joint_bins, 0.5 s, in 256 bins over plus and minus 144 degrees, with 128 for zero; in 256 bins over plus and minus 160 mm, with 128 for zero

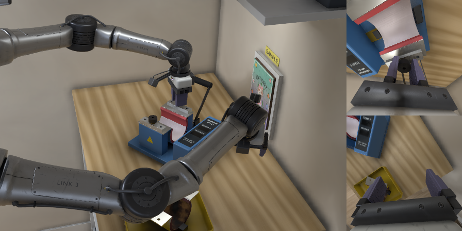R joints 70 11 -52 54 -111 79 -33, 715 -56 235, 20 44 -88, 91 -41 0, 94. L joints 77 39 -87 64 -96 81 -150, 647 340 150, 0 -1 -100, -9 100 -1, 28. Torso joints 524. Camera 275 -979 1003, 21 80 -56, 97 -25 2

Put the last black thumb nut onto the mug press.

128 128 128 128 128 128 128 255 128 128 128 128 128 128 128 117 128
